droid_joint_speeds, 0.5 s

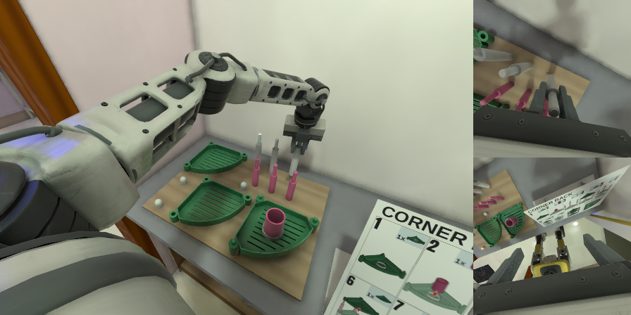R joints 150 22 -120 83 -36 97 -130, 389 -106 507, 0 0 -100, 0 -100 0, 110. L joints 95 22 -117 50 -78 67 -130, 631 232 161, 17 7 -98, 39 -92 1, 22. Torso joints 467. Base. Head 40 39. Camera 105 55 551, 59 50 -64, 64 -76 0

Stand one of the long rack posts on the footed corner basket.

[0.00, 0.00, 0.00, 0.00, 0.00, 0.00, 0.00, 0.00, 0.33, 0.01, 0.03, 0.69, -0.01, 0.07, 0.15, 0.89, 0.001, 0.000, 0.000, 0.000, 0.00, 0.00]
